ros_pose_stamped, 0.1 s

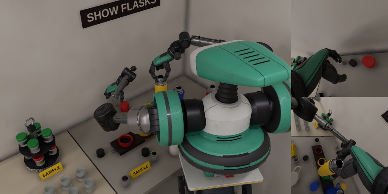R 399 164 379, -1 0 -100, 31 95 0, 27, tips 14 25 124, 24 66 126, 6 70 125, -10 42 56, -22 42 51. L 567 393 154, 1 -1 -100, -47 -88 1, 54, tips 15 -13 125, 24 -81 125, 6 -81 125, -10 -41 66, -21 -39 60. Base. Camera -726 345 1116, 80 -7 -60, -12 -99 -3
right_pose: {position: {x: 0.3991, y: 0.1636, z: 0.3791}, orientation: {x: -0.155, y: -0.988, z: 0.001, w: 0.003}}
right_gripper: {position: 0.0274}
right_thumb: {thumb_x: 0.0142, thumb_y: 0.0254, thumb_z: 0.1240}
right_index: {index_x: 0.0238, index_y: 0.0660, index_z: 0.1257}
right_middle: {middle_x: 0.0061, middle_y: 0.0696, middle_z: 0.1255}
right_ring: {ring_x: -0.0099, ring_y: 0.0422, ring_z: 0.0561}
right_little: {little_x: -0.0219, little_y: 0.0420, little_z: 0.0507}
left_pose: {position: {x: 0.5673, y: 0.3931, z: 0.1539}, orientation: {x: 0.970, y: -0.245, z: 0.005, w: 0.005}}
left_gripper: {position: 0.0535}
left_thumb: {thumb_x: 0.0151, thumb_y: -0.0127, thumb_z: 0.1246}
left_index: {index_x: 0.0238, index_y: -0.0811, index_z: 0.1252}
left_middle: {middle_x: 0.0062, middle_y: -0.0814, middle_z: 0.1250}
left_ring: {ring_x: -0.0096, ring_y: -0.0405, ring_z: 0.0663}
left_little: {little_x: -0.0214, little_y: -0.0389, little_z: 0.0598}
base: {forward: 0.0000, left: 0.0000, turn_left: 0.000}

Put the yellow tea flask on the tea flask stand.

right_pose: {position: {x: 0.4089, y: 0.2139, z: 0.3838}, orientation: {x: -0.156, y: -0.988, z: -0.002, w: 0.001}}
right_gripper: {position: 0.0130}
right_thumb: {thumb_x: 0.0177, thumb_y: 0.0527, thumb_z: 0.1148}
right_index: {index_x: 0.0216, index_y: 0.0514, index_z: 0.1213}
right_middle: {middle_x: 0.0058, middle_y: 0.0547, middle_z: 0.1197}
right_ring: {ring_x: -0.0104, ring_y: 0.0417, ring_z: 0.0568}
right_little: {little_x: -0.0215, little_y: 0.0420, little_z: 0.0505}
left_pose: {position: {x: 0.5695, y: 0.4347, z: 0.1337}, orientation: {x: 0.987, y: -0.162, z: 0.003, w: 0.000}}
left_gripper: {position: 0.0538}
left_thumb: {thumb_x: 0.0152, thumb_y: -0.0125, thumb_z: 0.1246}
left_index: {index_x: 0.0237, index_y: -0.0809, index_z: 0.1253}
left_middle: {middle_x: 0.0061, middle_y: -0.0810, middle_z: 0.1251}
left_ring: {ring_x: -0.0096, ring_y: -0.0401, ring_z: 0.0661}
left_little: {little_x: -0.0211, little_y: -0.0393, little_z: 0.0600}
base: {forward: 0.0001, left: 0.0000, turn_left: 0.000}
